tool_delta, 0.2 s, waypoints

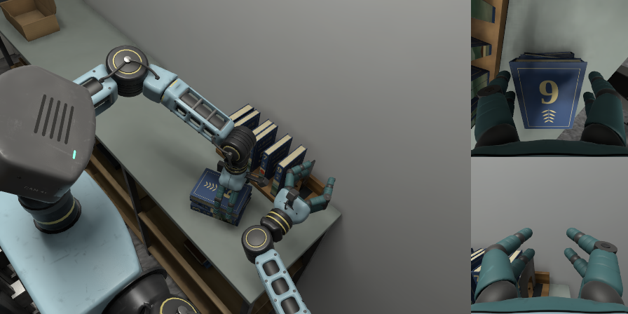R 244 701 504, 66 -14 74, 75 0 -66, 50, tips 19 -33 131, 19 33 131, -19 33 131, -19 -33 131. L 50 871 556, 0 100 0, -41 0 -91, 112, tips 19 66 131, 19 -66 131, -19 -66 131, -19 66 131. Base. Camera 1748, 5 78 62, 100 -7 0

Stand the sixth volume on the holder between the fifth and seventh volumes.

R501500500500500500501i500500500m500500500r500500500 L500500508500500501499t500499500i500500500m500501500r500500500 B500500500
